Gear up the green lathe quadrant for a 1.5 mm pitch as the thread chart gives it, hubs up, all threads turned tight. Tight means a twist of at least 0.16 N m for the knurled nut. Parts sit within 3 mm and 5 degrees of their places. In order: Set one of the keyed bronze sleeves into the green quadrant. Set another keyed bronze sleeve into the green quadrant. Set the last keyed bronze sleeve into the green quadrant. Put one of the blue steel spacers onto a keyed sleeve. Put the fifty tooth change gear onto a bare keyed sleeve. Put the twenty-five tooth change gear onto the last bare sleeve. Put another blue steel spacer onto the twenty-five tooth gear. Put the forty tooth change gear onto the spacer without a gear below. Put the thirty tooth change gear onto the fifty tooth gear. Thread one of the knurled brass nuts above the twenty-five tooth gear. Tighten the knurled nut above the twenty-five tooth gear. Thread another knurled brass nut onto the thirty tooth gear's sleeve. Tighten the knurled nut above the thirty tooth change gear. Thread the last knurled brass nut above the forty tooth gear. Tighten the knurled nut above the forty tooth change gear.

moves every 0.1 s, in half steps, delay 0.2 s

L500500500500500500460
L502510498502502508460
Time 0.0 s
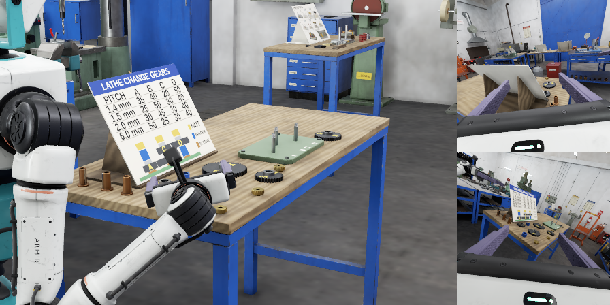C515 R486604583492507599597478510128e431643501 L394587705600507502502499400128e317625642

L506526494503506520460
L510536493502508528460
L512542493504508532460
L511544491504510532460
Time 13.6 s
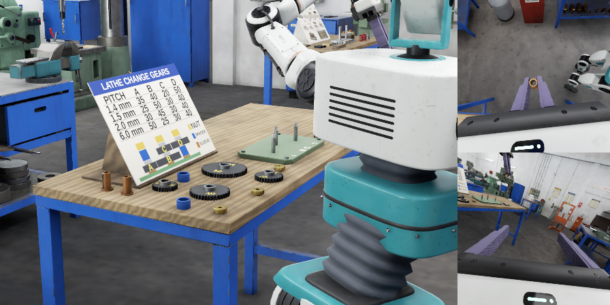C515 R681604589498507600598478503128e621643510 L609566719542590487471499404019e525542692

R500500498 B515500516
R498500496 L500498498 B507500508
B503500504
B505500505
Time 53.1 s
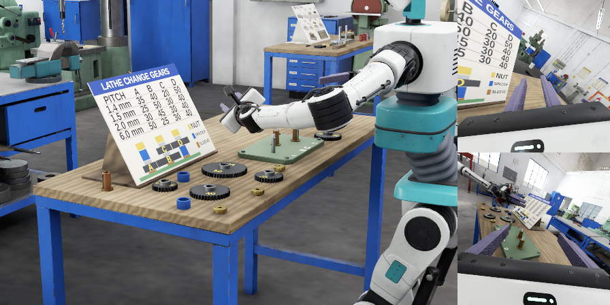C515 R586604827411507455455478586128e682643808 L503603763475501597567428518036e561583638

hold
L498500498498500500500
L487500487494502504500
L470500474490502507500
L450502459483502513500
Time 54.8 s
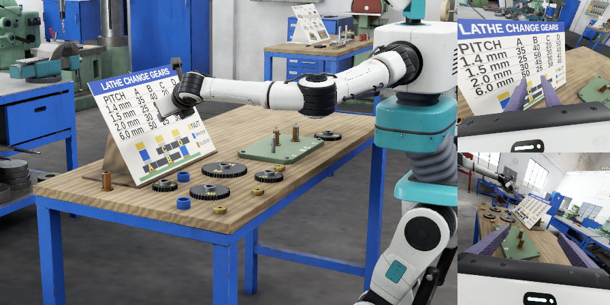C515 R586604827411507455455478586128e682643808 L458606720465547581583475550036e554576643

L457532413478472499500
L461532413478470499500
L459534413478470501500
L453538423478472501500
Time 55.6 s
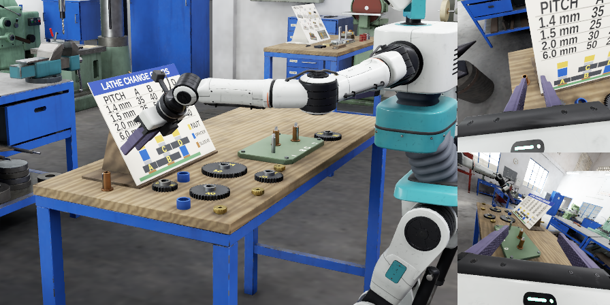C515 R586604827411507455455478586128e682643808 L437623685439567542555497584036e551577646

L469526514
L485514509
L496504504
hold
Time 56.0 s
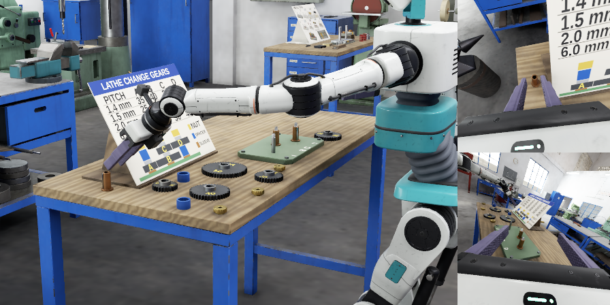C515 R586604827411507455455478586128e682643808 L428631686437568538551500586036e545579653

hold
hold
hold
L488516507
L477532513
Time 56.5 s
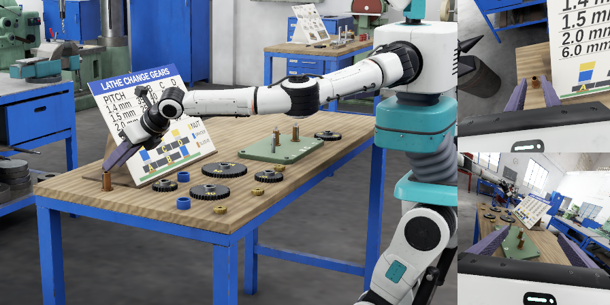C515 R586604827411507455455478586128e682643808 L428631686437568537551500586036e545579653

L477540517
L481538511
L488534507
L494528504
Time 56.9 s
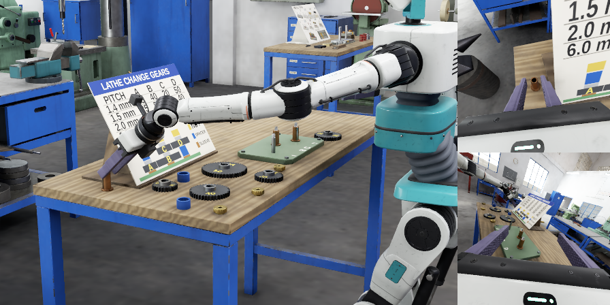C515 R586604827411507455455478586128e682643808 L424638689437568538551500586036e540583662

L498516500
hold
hold
L498500500500500500464
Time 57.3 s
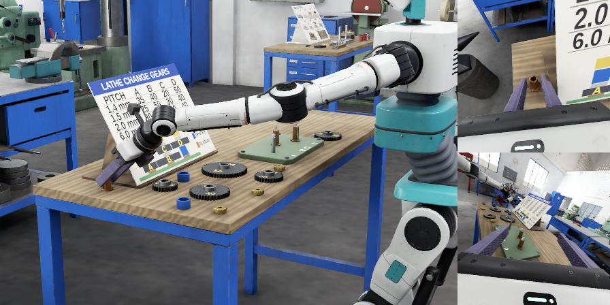C515 R586604827411507455455478586128e682643808 L423642690437568537551500586036e540585664

hold
hold
hold
hold
hold
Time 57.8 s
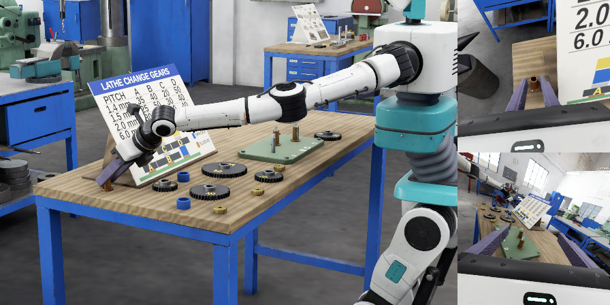C515 R586604827411507455455478586128e682643808 L423642690437568537551500586020e539585665

L502496500
L506482496
L510462493
L515440491
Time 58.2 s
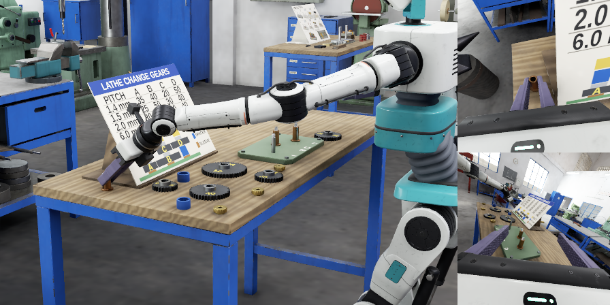C515 R586604827411507455455478586128e682643808 L423641689437568537551500586020e540584663

L519428489
L519438491
L512456493
L506478498
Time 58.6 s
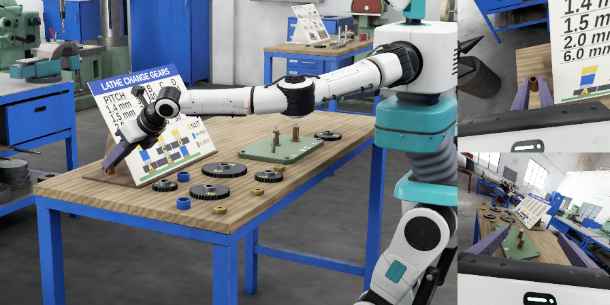C515 R586604827411507455455478586128e682643808 L427627687437568537551500586020e544578655

L500492500500500500500
hold
hold
hold
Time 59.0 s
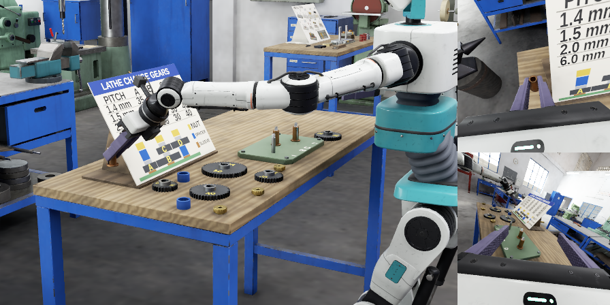C515 R586604827411507455455478586128e682643808 L427625687437568537551500586020e544577654

hold
hold
L500500502
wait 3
L518494495
L539490490500498500500
L563484480
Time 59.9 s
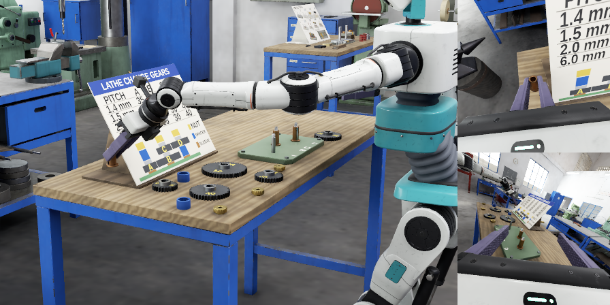C515 R586604827411507455455478586128e682643808 L428625687437568537551500586020e546577652

L585482479
L597480484
L603482494502504498500
L601486512502510498500
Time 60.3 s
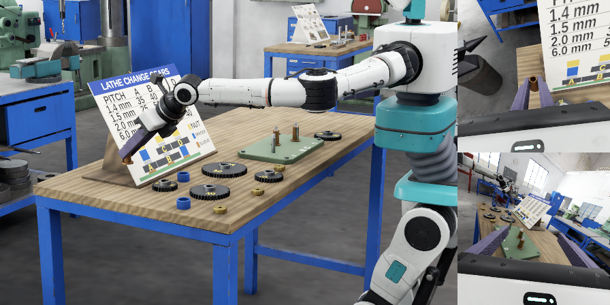C515 R586604827411507455455478586128e682643808 L443621683436568536550501587020e560570636

L600488532500518498500
L593492552500524500500
L586496567500528500500
L582498575500532498500
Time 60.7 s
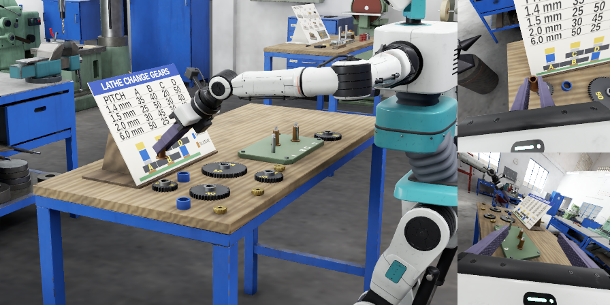C515 R586604827411507455455478586128e682643808 L465618687440568542557501582020e575562628

L579498579502534498500e512500495
L579498581502534500500e512502495
L579498581502534500500e504504498
L579498579500532500500
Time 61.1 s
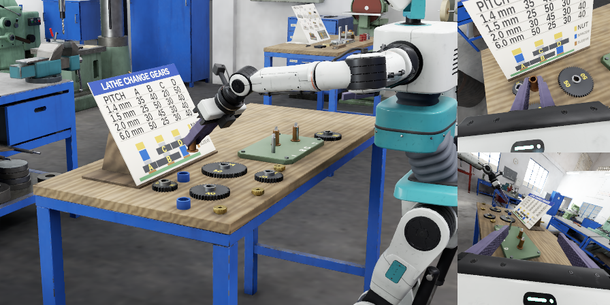C515 R586604827411507455455478586128e682643808 L483618704451568555575500567020e579561626

L577498581500532500500
L577498579502532500500
L577498579502534500500
L579498579502532500500
